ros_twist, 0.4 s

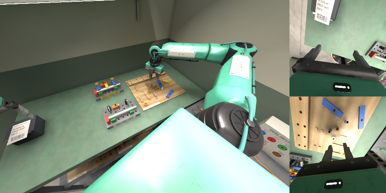R 494 -449 1003, 0 1 -100, -96 -27 0, 36. L 566 237 1093, 0 0 -100, 0 -100 0, 110. Base. Head -40 48. Camera 115 -51 1439, 51 -43 -75, -64 -77 0

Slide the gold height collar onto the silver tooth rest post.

right_twist: {linear: {x: 0.012, y: -0.092, z: -0.132}, angular: {x: -0.01, y: 0.00, z: 0.09}}
right_gripper: {position: 0.036}
left_twist: {linear: {x: 0.000, y: -0.001, z: 0.000}, angular: {x: 0.00, y: 0.00, z: 0.00}}
left_gripper: {position: 0.110}
cmd_vel: {linear: {x: 0.000, y: 0.000}, angular: {z: 0.000}}
head: {pan: 0.00, tilt: 0.00}
